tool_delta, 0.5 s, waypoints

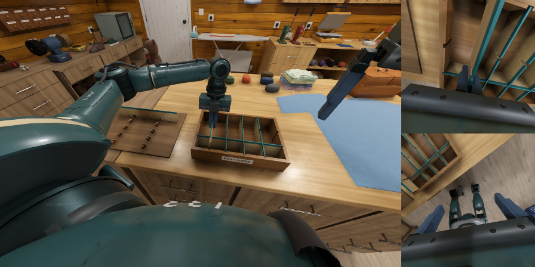R 250 127 142, 0 100 0, 85 0 -52, 110. L 49 363 402, -3 99 -17, 99 0 -17, 3. Base. Head 32 46. Camera 457, 0 72 70, 100 0 0

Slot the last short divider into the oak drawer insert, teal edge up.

R500499500500500500500 L500500510500506501497 B500500500
